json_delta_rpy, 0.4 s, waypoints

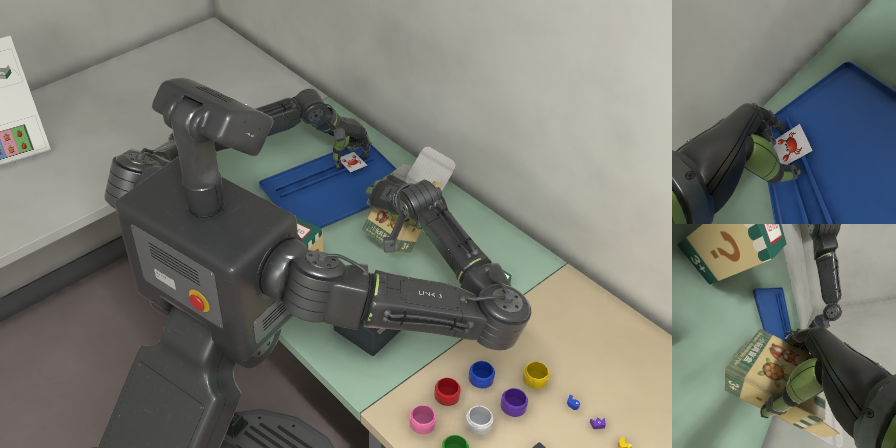R 456 -102 135, 55 5 -83, -2 100 5, 96, tips 16 -13 123, 21 105 124, 4 101 126, -13 100 122, -28 105 102. L 661 169 20, 1 0 -100, -93 36 0, 40, tips 15 -9 124, 15 -84 125, 6 -44 75, -10 -40 66, -21 -39 60. Base. Camera -682 -845 1396, 57 45 -69, 61 -79 -2

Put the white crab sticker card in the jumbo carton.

{"right": {"position": {"x": -0.1, "y": -0.8, "z": 0.1}, "grip": 0.90, "thumb": {"thumb_x": -0.2, "thumb_y": 12.3, "thumb_z": 3.0}, "index": {"index_x": -0.5, "index_y": -7.6, "index_z": 2.7}, "middle": {"middle_x": 0.7, "middle_y": -7.2, "middle_z": 0.4}, "ring": {"ring_x": 0.3, "ring_y": -3.0, "ring_z": 0.7}, "little": {"little_x": -0.1, "little_y": 0.1, "little_z": 0.3}}, "left": {"position": {"x": -0.1, "y": 1.5, "z": -2.3}, "rotation": {"roll": -0.2, "pitch": -0.1, "yaw": 0.2}, "thumb": {"thumb_x": 0.0, "thumb_y": 0.1, "thumb_z": 0.0}, "index": {"index_x": 0.1, "index_y": 0.0, "index_z": -0.1}, "middle": {"middle_x": 0.2, "middle_y": 0.0, "middle_z": 0.0}, "ring": {"ring_x": 0.1, "ring_y": 0.0, "ring_z": -0.8}, "little": {"little_x": -0.1, "little_y": 0.7, "little_z": -0.4}}}
